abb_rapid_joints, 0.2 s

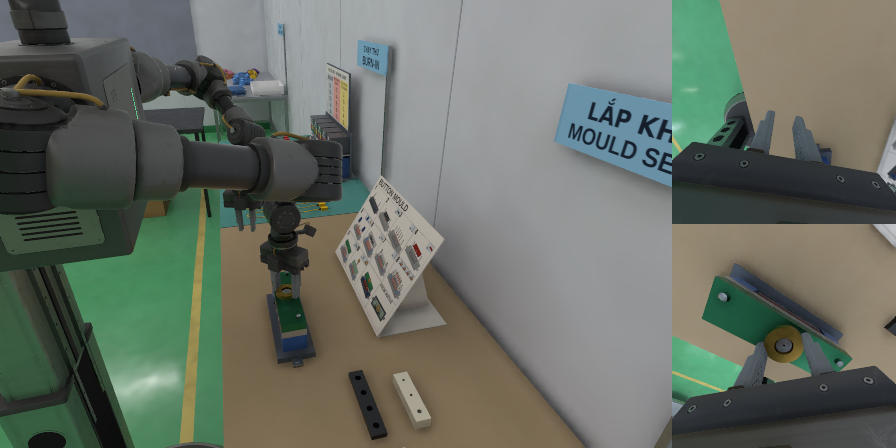R joints 75 -17 -115 79 -67 -10 -36, 383 89 117, 0 0 -100, 69 -73 0, 48. L joints 80 64 -122 124 -56 -25 32, 318 400 142, 0 0 -100, 93 -36 0, 26. Torso joints 914. Base. Camera 274 -735 728, 25 85 -46, 96 -28 0
T_ROB_R: MoveAbsJ [75.2,-16.8,-115.0,79.2,-67.3,-10.0,-36.3], vmax, fine, tool0;
T_ROB_R: g_MoveTo 47.7;
T_ROB_L: MoveAbsJ [80.1,64.3,-122.2,124.2,-56.5,-25.5,32.3], vmax, fine, tool0;
T_ROB_L: g_MoveTo 26.2;
Set_torso [913.6];
Set_base [0.0,0.0,0.0];

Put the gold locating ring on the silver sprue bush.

T_ROB_R: MoveAbsJ [74.7,-17.0,-115.3,78.5,-67.0,-10.2,-36.7], vmax, fine, tool0;
T_ROB_R: g_MoveTo 38.8;
